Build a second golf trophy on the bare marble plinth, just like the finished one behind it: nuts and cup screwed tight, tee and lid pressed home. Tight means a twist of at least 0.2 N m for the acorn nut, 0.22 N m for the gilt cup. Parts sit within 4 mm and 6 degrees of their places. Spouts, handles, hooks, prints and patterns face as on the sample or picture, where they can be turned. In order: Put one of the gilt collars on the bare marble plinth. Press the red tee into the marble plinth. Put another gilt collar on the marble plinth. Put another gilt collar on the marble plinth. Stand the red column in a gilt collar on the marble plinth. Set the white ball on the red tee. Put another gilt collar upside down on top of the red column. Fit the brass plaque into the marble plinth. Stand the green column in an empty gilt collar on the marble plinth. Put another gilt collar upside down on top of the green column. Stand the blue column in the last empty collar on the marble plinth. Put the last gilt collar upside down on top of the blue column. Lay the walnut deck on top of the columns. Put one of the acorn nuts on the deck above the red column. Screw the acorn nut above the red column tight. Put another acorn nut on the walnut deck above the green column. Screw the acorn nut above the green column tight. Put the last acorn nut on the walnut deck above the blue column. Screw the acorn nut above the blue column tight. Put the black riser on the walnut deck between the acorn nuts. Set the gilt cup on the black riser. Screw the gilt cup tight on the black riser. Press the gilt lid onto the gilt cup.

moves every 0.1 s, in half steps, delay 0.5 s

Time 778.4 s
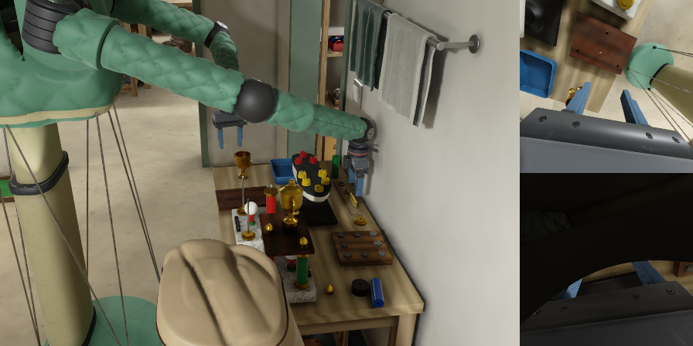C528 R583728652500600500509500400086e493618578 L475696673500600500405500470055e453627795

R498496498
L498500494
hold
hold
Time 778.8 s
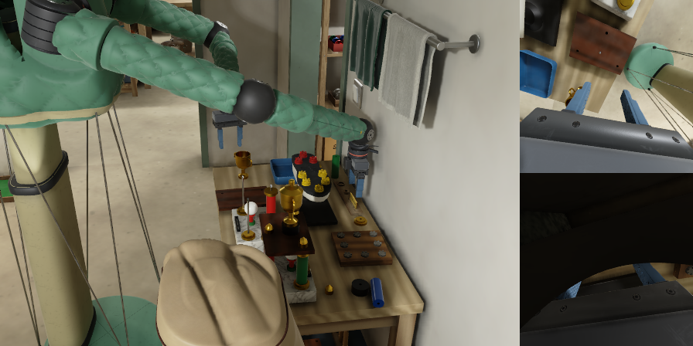C528 R583728652500600500509500400086e493619578 L475696673500600500405500470055e453627795

hold
hold
R496512498502498500500
R494528496502496500500
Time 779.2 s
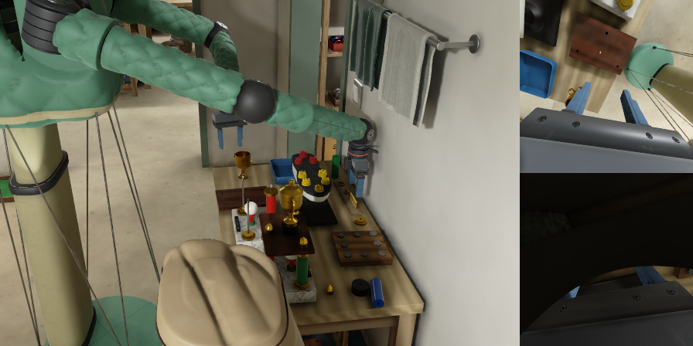C528 R583728652500600500509500400086e493619578 L475696672500600500405500470055e453627795

R494536494500496500500
R496532496
R496526498
R496520498
R498510496
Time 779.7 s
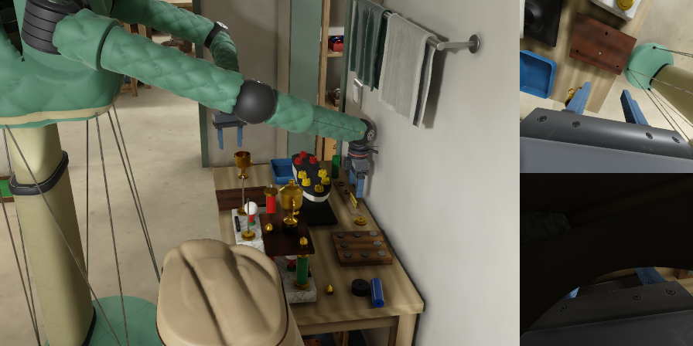C528 R583729652500600500510500401086e493619579 L475696672500600500405500470055e453627795

R498504498
hold
hold
R498496498500500500460
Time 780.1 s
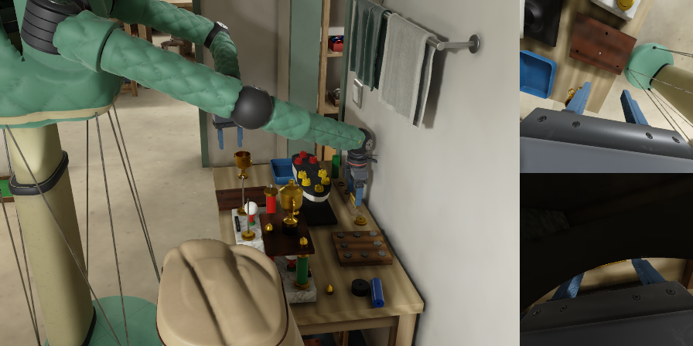C528 R582738651500600500512500401086e491625583 L475696672500600500405500470055e453627795

R498496498500500500460
R498494498500500500460
R498494496500500500460
R496496496500500500490
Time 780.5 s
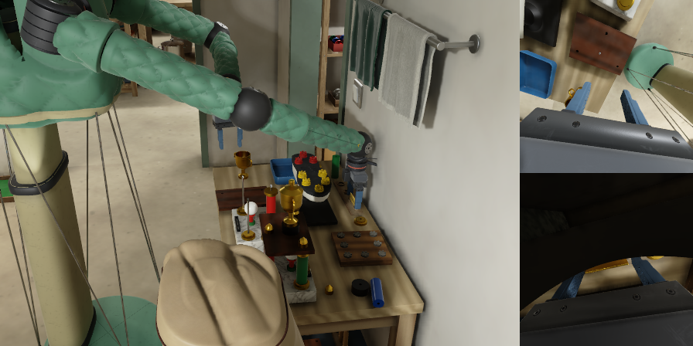C528 R582740651500600500512500401086e490626583 L475696672500600500405500470055e453627795

R496496498500500500490
R496494498500500500490
hold
hold
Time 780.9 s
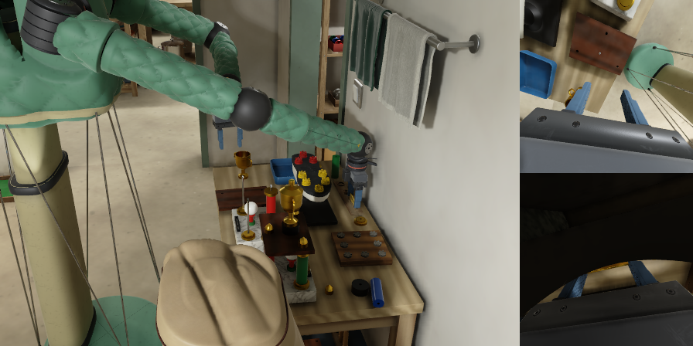C528 R583740651500600500512500401071e490626584 L475696672500600500405500470055e453627795

R498496498
hold
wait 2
R498474498e501494522 L518500507500498498491
R496448498e506478502 L541504516500494496500
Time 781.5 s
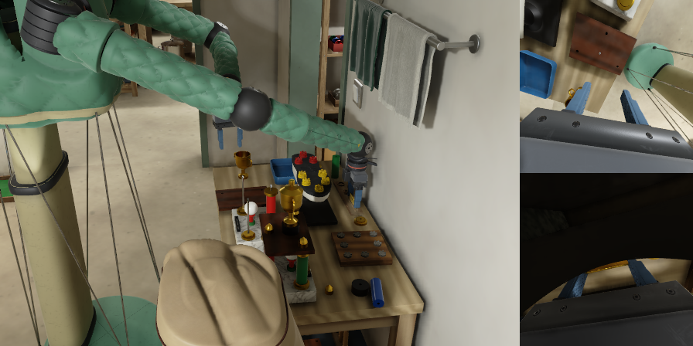C528 R582740651499600500512500401071e490626584 L475696672500600500405500470055e453627795

R494422496e511466485 L566506528498490496500
R484412495e510460471 L584510537496488494500
R467406492e509456455 L595510540496484494500
R447408489e505454442 L597512540496482492500
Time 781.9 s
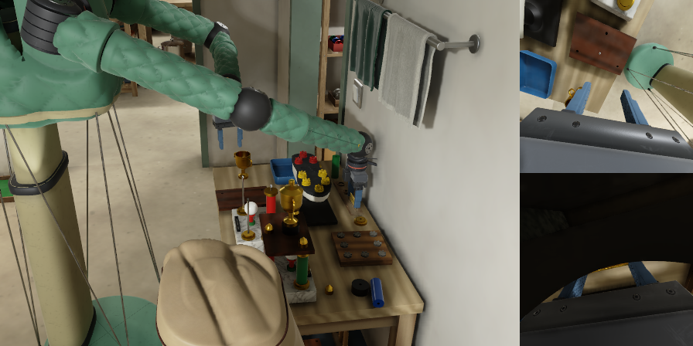C528 R582738651500600500512500401071e491625583 L477697673500600499405500470055e453627795

R435408484e500454434 L601512542493480490500
R433414482e499460442 L597512540491480490500
R429414480e497460444 L599512542492478492500
R425418480e493464446 L597512540492476492500
